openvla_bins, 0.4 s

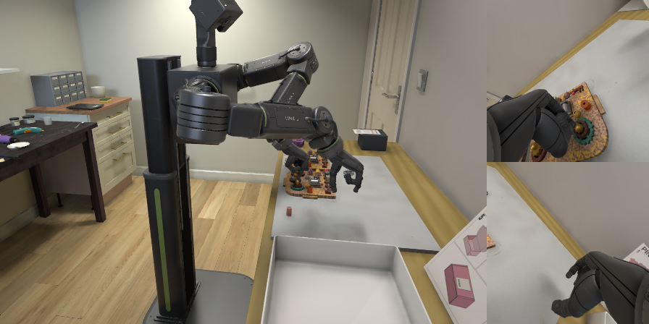R 264 69 870, 0 94 35, 100 -1 2, 27, tips 13 12 105, 13 67 105, 6 36 63, -8 34 55, -18 32 50. L 180 47 1111, 0 94 35, -99 4 -11, 0, tips 18 -37 67, 14 -41 105, 5 -36 63, -8 -34 55, -18 -32 50. Base. Camera 1314, 0 -94 -35

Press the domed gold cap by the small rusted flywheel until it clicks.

128 128 128 128 128 128 87 128 128 128 128 128 128 128 128 128 128 128 128 128 128 128 128 130 129 128 128 128 0 128 128 128 128 128 128 128 128 128 128 128 128 128 128 128 128 128 128
